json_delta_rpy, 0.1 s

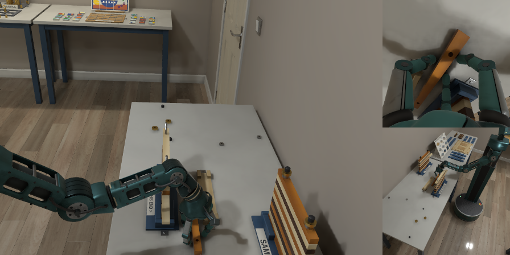R 242 -562 17, 0 0 -100, -4 100 0, 50, tips 0 -33 152, 29 17 152, -29 16 153. Base. Camera -572 -462 864, 86 -8 -50, -5 -100 6

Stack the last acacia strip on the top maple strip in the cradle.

{"arm": {"grip": 0.29, "thumb": {"thumb_x": 0.0, "thumb_y": 4.0, "thumb_z": 0.0}, "index": {"index_x": -3.7, "index_y": -2.6, "index_z": -0.1}, "middle": {"middle_x": 3.6, "middle_y": -2.1, "middle_z": 0.0}}}
